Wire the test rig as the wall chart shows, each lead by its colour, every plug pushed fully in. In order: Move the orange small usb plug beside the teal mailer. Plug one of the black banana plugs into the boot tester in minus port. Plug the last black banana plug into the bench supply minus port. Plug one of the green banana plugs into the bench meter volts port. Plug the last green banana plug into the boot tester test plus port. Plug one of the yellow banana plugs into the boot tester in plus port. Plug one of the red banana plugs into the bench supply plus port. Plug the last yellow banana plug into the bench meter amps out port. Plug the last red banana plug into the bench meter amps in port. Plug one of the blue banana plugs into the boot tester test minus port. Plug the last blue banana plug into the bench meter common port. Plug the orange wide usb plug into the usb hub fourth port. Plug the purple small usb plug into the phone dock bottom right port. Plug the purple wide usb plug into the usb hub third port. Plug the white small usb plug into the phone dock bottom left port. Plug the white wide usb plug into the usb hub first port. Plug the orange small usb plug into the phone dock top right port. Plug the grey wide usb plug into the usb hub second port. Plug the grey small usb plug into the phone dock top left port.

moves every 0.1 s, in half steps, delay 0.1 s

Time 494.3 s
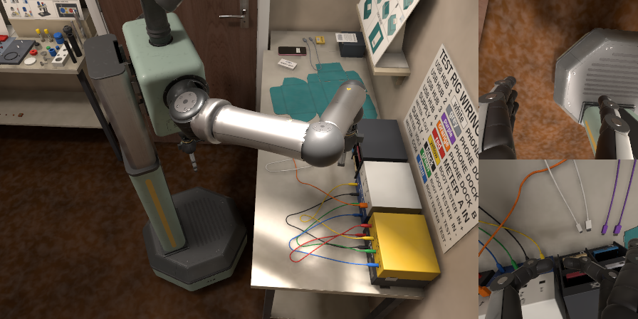C552 R580737446511599507523490597014t500484629i523602629m500515631r477603629e540644382 L425855533500600500536500407126t500576645i523426647m500426647r477426647e428724586

R499500598503514494500e530498579
R499504594503514494500e526502580
R500518587e523510583
R501530577501502497500
R501532556
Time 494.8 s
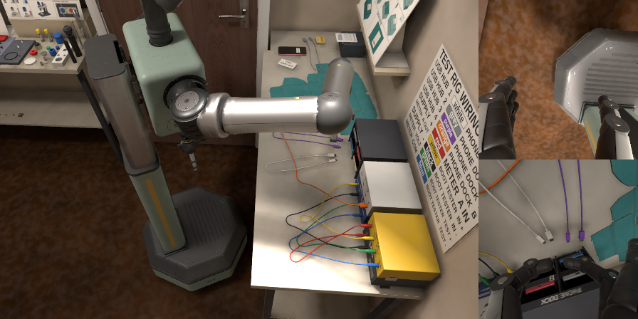C552 R580740472515599507532488594014t500484629i523602629m500515631r477603629e547645404 L425855533500600500536500407126t500576645i523426647m500426647r477426647e428724586

R501524536
R500512516
hold
hold
R499498498
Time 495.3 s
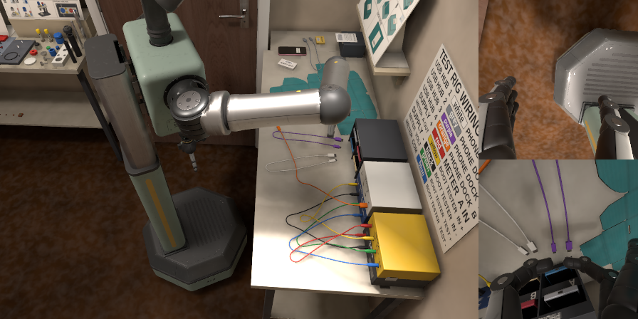C552 R581745479516598507533488594014t500484629i523602629m500515631r477603629e548647409 L425855533500600500536500407126t500576645i523426647m500426647r477426647e428724586

hold
R499510498
R503530496
R506550494500498500500
R508568493
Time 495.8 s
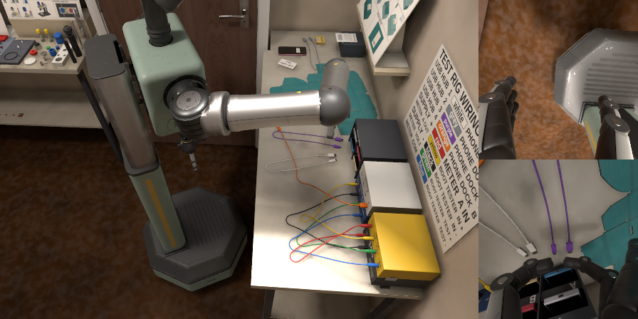C552 R581750479516598507532488594014t500484629i523602629m500515631r477603629e549651410 L425855533500600500536500407126t500576645i523426647m500426647r477426647e428724586

R506566494e504536516
R503552496500500500500e502524512
R503536496
R501530497
R503520496
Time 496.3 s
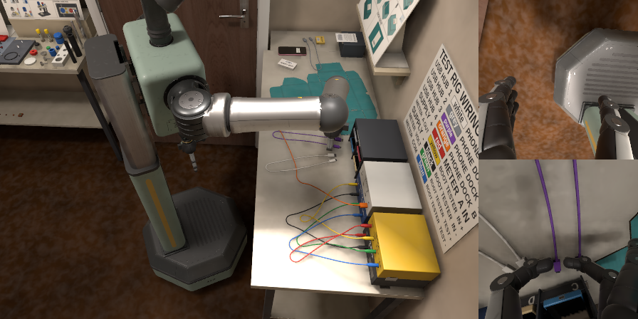C552 R583765478516599507532488594014t500484629i523602629m500515631r477603629e549659413 L425855533500600500536500407126t500576645i523426647m500426647r477426647e428724586

R501508497
R499504498
Rt500500501m500498500
Rt500503501m500495500
Rm500495500
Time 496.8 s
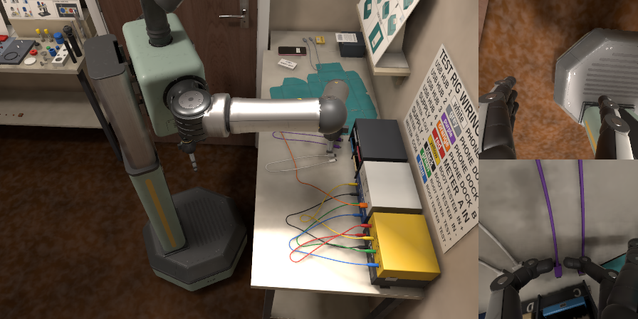C552 R583766478516599507532488594011t500485628i523602629m500514631r477603629e549659413 L425855533500600500536500407126t500576645i523426647m500426647r477426647e428724586

R500502500t500503501m500495500
Rt500503502m500495500
R499502498m500495500
Rt500503501m500495500
Rt500498501m500499500
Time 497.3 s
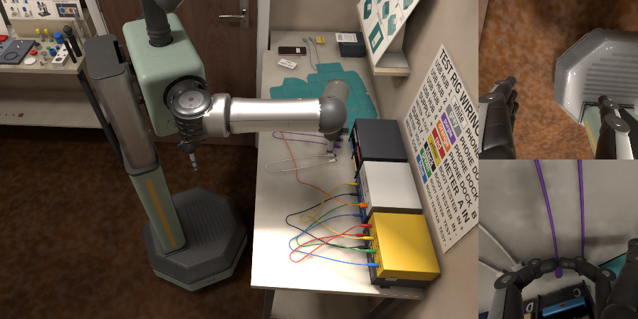C552 R584766478516599507532488594000t500490628i523602629m500507631r477603629e549659413 L425855533500600500536500407126t500576645i523426647m500426647r477426647e428724586

Rt500501499i500499501m500496497r500499501
Rt500503498i500494505m500493495r500496503
Rt500504498m500491495r500493506
Ri500494505r500494505
R499502498i500494505r500494505
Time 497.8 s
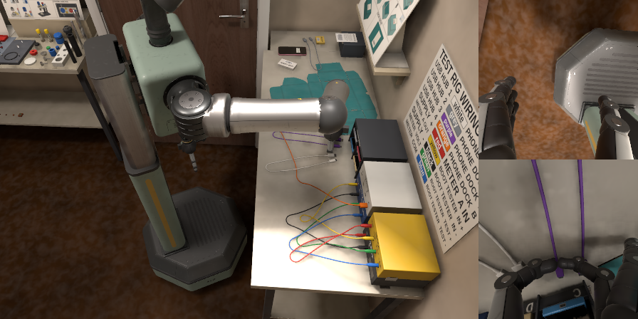C552 R584767478516599507532488594000t500490628i523597633m500506631r477598633e549659413 L425855533500600500536500407126t500576645i523426647m500426647r477426647e428724586

Ri500493505r500494505
Ri500493505r500494505
Ri500493504
Ri500493504
R499498498
